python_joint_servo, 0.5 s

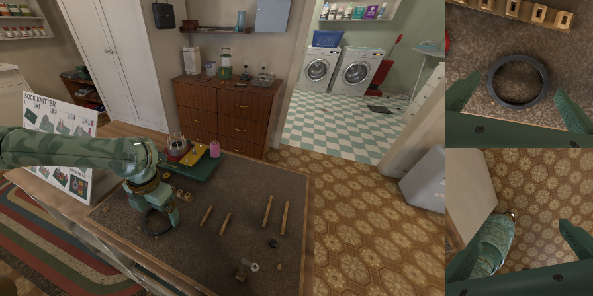R joints 145 76 -108 119 158 -132 93, 402 -363 233, -1 0 -100, 0 -100 0, 110. L joints 113 77 -112 138 111 -96 90, 362 306 44, 1 0 -100, -1 -100 0, 106. Torso joints 223. Base. Camera 197 36 470, 73 33 -60, 41 -91 0
right.servo_j([2.526, 1.324, -1.891, 2.085, 2.759, -2.300, 1.620])
right.gripper.move(0.110)
left.servo_j([1.977, 1.349, -1.954, 2.412, 1.934, -1.670, 1.567])
left.gripper.move(0.106)
torso.move(0.223)
base.move(0.000, 0.000, 0.000)

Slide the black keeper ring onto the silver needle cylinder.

left.servo_j([1.966, 1.354, -1.958, 2.417, 1.921, -1.662, 1.565])
